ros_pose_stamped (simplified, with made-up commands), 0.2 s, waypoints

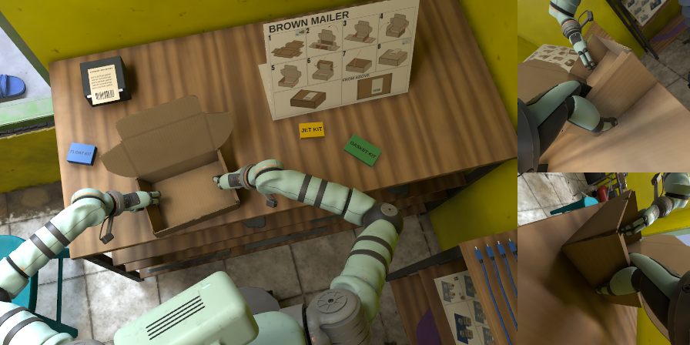R 483 -89 19, 43 0 -90, 1 100 1, 5, tips 9 36 105, 18 52 104, 3 55 104. L 447 145 31, 11 -4 -99, -23 97 -7, 29, tips 13 -24 105, 18 -65 106, 3 -66 106. Base. Camera 76 -74 1296, 31 -7 -95, -19 -98 2
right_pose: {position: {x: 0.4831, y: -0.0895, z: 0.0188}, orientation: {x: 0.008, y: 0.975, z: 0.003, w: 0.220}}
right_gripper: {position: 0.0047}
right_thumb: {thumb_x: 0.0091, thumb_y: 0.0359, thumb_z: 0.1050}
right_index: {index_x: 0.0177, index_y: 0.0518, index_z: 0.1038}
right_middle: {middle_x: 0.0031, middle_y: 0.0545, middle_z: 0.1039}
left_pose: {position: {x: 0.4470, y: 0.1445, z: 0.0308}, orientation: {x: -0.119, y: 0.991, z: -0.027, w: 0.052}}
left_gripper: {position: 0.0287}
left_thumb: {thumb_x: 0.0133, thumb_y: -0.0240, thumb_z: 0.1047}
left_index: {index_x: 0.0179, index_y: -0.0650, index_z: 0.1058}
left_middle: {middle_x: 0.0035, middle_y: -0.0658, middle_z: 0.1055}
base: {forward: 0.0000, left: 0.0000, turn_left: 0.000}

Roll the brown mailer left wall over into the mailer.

right_pose: {position: {x: 0.4836, y: -0.0897, z: 0.0176}, orientation: {x: 0.008, y: 0.975, z: 0.004, w: 0.220}}
right_gripper: {position: 0.0000}
right_thumb: {thumb_x: 0.0151, thumb_y: 0.0496, thumb_z: 0.0997}
right_index: {index_x: 0.0170, index_y: 0.0475, index_z: 0.1028}
right_middle: {middle_x: 0.0041, middle_y: 0.0509, middle_z: 0.1031}
left_pose: {position: {x: 0.4465, y: 0.1452, z: 0.0284}, orientation: {x: -0.118, y: 0.990, z: -0.020, w: 0.072}}
left_gripper: {position: 0.0241}
left_thumb: {thumb_x: 0.0122, thumb_y: -0.0267, thumb_z: 0.1046}
left_index: {index_x: 0.0177, index_y: -0.0625, index_z: 0.1056}
left_middle: {middle_x: 0.0031, middle_y: -0.0643, middle_z: 0.1054}
